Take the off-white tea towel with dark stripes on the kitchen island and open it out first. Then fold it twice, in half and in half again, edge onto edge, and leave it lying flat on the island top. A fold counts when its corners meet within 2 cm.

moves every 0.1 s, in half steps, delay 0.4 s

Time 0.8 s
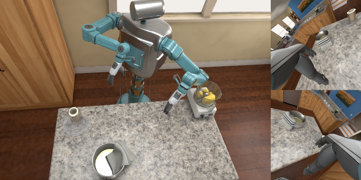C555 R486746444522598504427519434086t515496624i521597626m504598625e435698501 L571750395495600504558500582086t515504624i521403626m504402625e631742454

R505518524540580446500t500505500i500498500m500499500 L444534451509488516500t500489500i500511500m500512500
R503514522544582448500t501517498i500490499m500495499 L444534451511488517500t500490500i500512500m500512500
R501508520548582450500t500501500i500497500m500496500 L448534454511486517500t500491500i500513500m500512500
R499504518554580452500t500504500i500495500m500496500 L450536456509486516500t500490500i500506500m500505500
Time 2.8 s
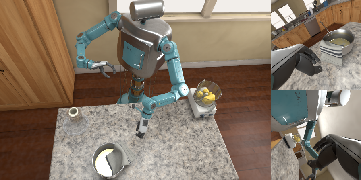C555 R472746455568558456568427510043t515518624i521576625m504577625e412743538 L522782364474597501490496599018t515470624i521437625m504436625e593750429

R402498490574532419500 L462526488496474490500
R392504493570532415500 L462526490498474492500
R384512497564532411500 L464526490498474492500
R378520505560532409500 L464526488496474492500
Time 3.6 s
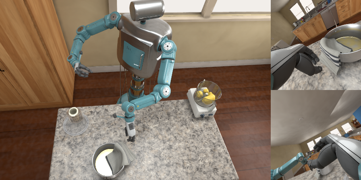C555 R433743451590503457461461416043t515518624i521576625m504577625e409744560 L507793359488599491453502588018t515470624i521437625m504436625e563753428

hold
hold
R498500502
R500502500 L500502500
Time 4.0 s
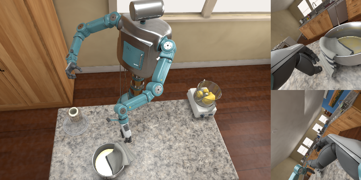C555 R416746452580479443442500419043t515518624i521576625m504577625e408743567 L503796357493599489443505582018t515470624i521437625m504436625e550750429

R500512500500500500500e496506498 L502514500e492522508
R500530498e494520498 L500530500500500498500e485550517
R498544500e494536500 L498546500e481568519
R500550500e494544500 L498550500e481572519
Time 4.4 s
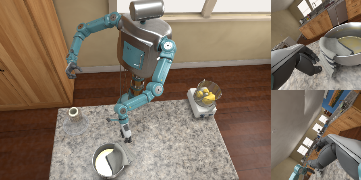C555 R416746452580479443442500419043t515518624i521576625m504577625e408743567 L502796357493599489443505582018t515470624i521437625m504436625e550750429

R500544500e494542500 L500546500e483568519
R502530500e494532502 L502532500e483558517
Le483536517
hold
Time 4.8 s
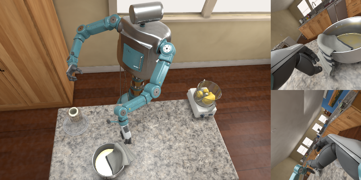C555 R416753452580479443442500419043t515518624i521576625m504577625e407747567 L502803357493599489443505582018t515470624i521437625m504436625e547758432

hold
hold
hold
L483508487
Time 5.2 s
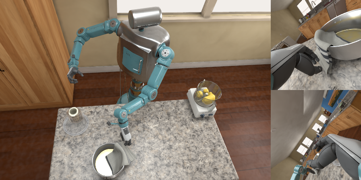C555 R416758452580479443442500419043t515518624i521576625m504577625e406754567 L503809357493599489443505582018t515470624i521437625m504436625e543770435

L469516479500500502500
L473526481
L486536489
L496536496
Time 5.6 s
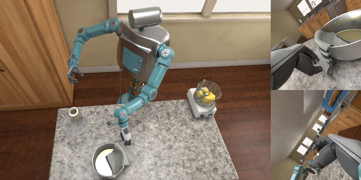C555 R416758452580479443442500419043t515518624i521576625m504577625e406754567 L502809357493599489443505582018t515470624i521437625m504436625e543770436

L498530500
L498526500
L500520500
L500512500
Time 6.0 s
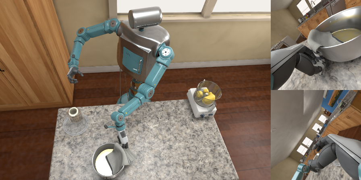C555 R416758452580479443442500419043t515518624i521576625m504577625e406754567 L498815353493599489443505582018t515470624i521437625m504436625e537764434

Lt501501500
hold
hold
L502508502t501499501i500501501m500502501
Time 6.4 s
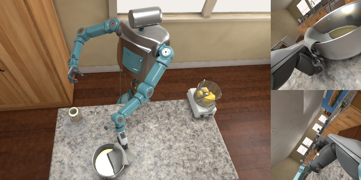C555 R416758453580479443442500419043t515518624i521576625m504577625e406754567 L497819353492599489443505582018t515470624i521437625m504436625e535763434

Lt501497501i500503501m500504501
L502508500t500496500i500504500
Lt500495500i500506500m500505500
Lt500495500i500506500m500505500
Lt500495500i500506500m500505500
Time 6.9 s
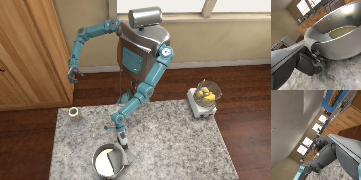C555 R416758452580479443442500418043t515518624i521576625m504577625e406754567 L497819353492599489443505582017t515469624i521437625m504437625e535763434

Lt500494500i500507500m500505500
Lt500494499i500507499m500505500
Lt500493499i500508498m500505500
Lt500497499m500505500
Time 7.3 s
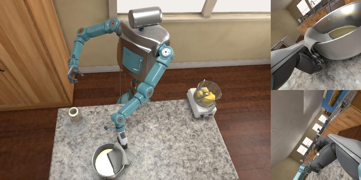C555 R416758452580479443442500418043t515518624i521576625m504577625e406754567 L497818353492599489443505582008t515465625i521442626m504442625e535762434

Lm500503500
Lt501483494i498510496m500504497
Lt503469487i497518492m501508495
Lt505460479i497525487m501511493
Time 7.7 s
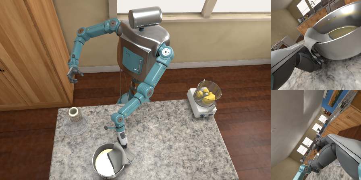C555 R416758452580479443442500418043t515518624i521576625m504577625e406754567 L497818353492599489443505582000t515463625i522448626m504447626e535762434

hold
L502504502m499512494
L502488502
L504468500
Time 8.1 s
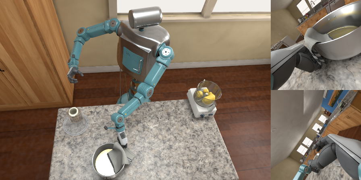C555 R416758452580479443442500418043t515518624i521576625m504577625e406754567 L497818353492599489443505582000t515461625i521451625m504449625e535762434

L502444498t507465481i497522488
L502430500m502513493
L502420498
L502416498
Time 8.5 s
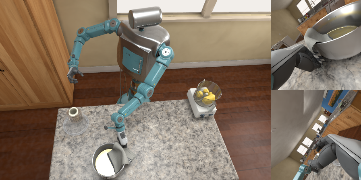C555 R416758452580479443442500418043t515518624i521576625m504577625e406754567 L497818354492599489443505582000t513457624i521454624m504449625e535763434

L502410498
L502416498
L502446498
Lt504499501i500497501m503501500
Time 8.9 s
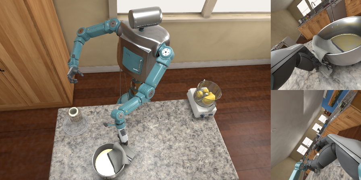C555 R416758452580479443442500418043t515518624i521576625m504577625e406754567 L498804353492599489443505582000t511452622i521458623m502450625e537763433

hold
Lt504501501i500497501
Lt505490496i499506497m501506496
Lt504489494i500507496m500507496
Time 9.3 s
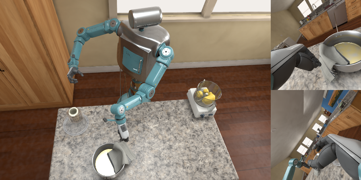C555 R416758452580479443442500418043t515518624i521576625m504577625e406754567 L498788353492599489443505582000t511451621i521458623m502450625e537759431

Lt503490494i500507497
Li500505498m500506497
Lt501495497i500502500m500505498
L500504500500502498500t501498499i500499501m500503499
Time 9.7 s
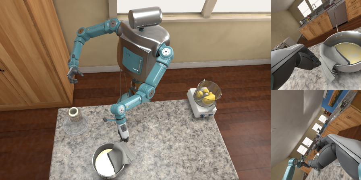C555 R416758452580479443442500418043t515518624i521576625m504577625e406754567 L498788353492599489443505582000t512451622i521454624m504448626e537759431

L504526502500508494500t500505500i500494502m500498500
L508548502502512492500t500517502i501485503m499489501
L508556502502514490500t500523502i501478503m500483501
L508556502502516490500t500521502i501479502
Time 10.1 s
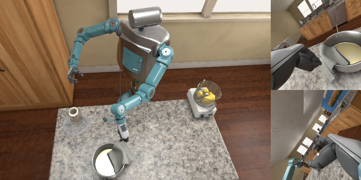C555 R416758452580479443442500418043t515518624i521576625m504577625e406754567 L498788353493599489443505582000t513451621i524454624m502449626e537759431

L508554502502516490500t500511500i500487500m501492499
L508552502502514490500t501504500i499495498m501497499
L504550500502510492500t502501501i499499499
L502550500i499500499m501500500
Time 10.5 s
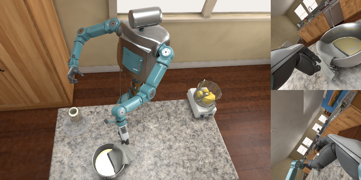C555 R416758452580479443442500418043t515518624i521576625m504577625e406754567 L500797353498600491451507587015t512468623i524439628m502436627e539762432

L496544498500502500500i499500500
L496540498
L498534498t501499500
L500528498i499501499
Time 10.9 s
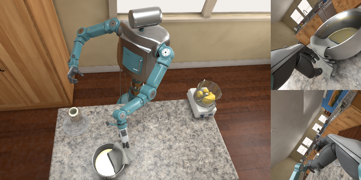C555 R416758452580479443442500418043t515518624i521576625m504577625e406754567 L501808354504600493460508591029t513475623i523431626m503431626e540766433

L500524500
L498520500
L498512500
Lm500502499
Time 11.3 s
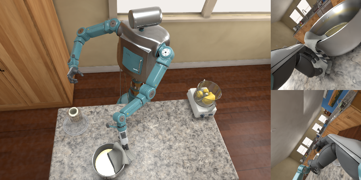C555 R416758452580479443442500419043t515518624i521576625m504577625e406754567 L501817353504600493460508591028t514475624i522431626m504431626e539766434

R500502498 Lt502496500i500504500m500503499
Lt502491498i499507498m500505498
Lt503484496i499511497m501506498
Lt504475491i499517494m501510497
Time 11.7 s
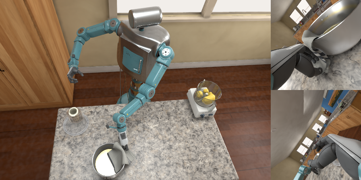C555 R416758453580479443442500419043t515518624i521576625m504577625e406754567 L501819353503600492460508591026t514474624i521432625m504431626e538765434

L502502500t504474488i500517493m501510496
Lt502480490i500514494m500509497
Lt502479490i499516494m500506498
Lm500505499
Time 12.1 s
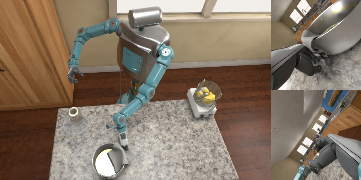C555 R416758452580479443442500418043t515518624i521576625m504577625e406754567 L501819353503600492460508591007t516462621i520441623m504437623e538765434

Lt502478490i498518493m500506499
Lt503477489i499520492m500507499
Lt504476488i500521491m500507498
Lt504475487i500522490m500508497
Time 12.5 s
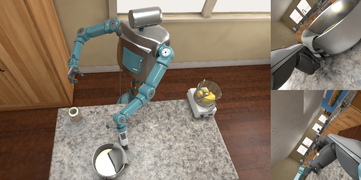C555 R416758452580479443442500418043t515518624i521576625m504577625e406754567 L501819353503600492460508591000t517457620i521443623m505445621e538765434

Li497521490m501508496
Lt503475487m501508497
Li497522490
Lt504474486
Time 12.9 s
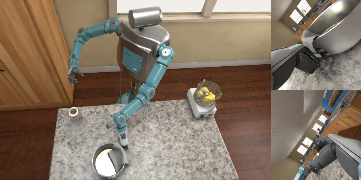C555 R416758452580479443442500418043t515518624i521576625m504577625e406754567 L501819353503600492460508591000t517456621i523445624m504447623e538765434

Lt504473486i498523489m500509496
hold
Lt504472485
Li499524489
L500502500i499524488m502509495
L500490502
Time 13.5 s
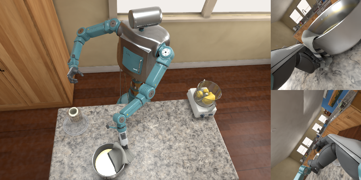C555 R416758452580479443442500418043t515518624i521576625m504577625e406754567 L501819353503600492460508591000t516456621i521445625m504448623e538765434

L502478502t505471484i499524488
L502464500i498524488m500510495
L500454498
L500446498
L500442498
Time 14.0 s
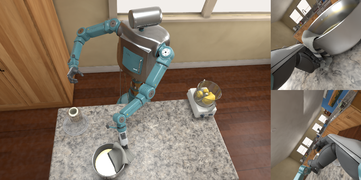C555 R416758452580479443442500418043t515518624i521576625m504577625e406754567 L501818353503600492460508591000t515456622i521445625m505448624e539766434

L502436498i497525488
L502430498
L502428498e503478484
L500434498t504470484m502509496e501476484
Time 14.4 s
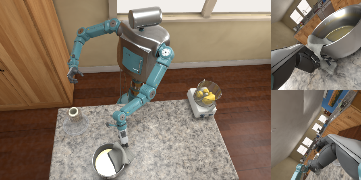C555 R416758452580479443442500418043t515518624i521576625m504577625e406754567 L501809353503600492460508591000t516456622i522445625m503450623e540766434

L500460498
hold
Lt504470483i496525487m502510495
hold
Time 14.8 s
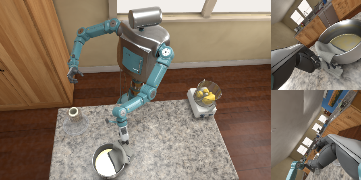C555 R416758452580479443442500418043t515518624i521576625m504577625e406754567 L501795353503600492460508591000t516456622i522446626m503450623e540763431

hold
hold
hold
hold
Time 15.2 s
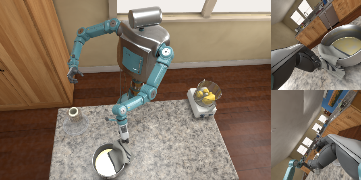C555 R416758452580479443442500418043t515518624i521576625m504577625e406754567 L501790353503600492460508591000t516456622i523445626m505450624e540761430

hold
hold
L498456502490506498500
L498410502482512495500
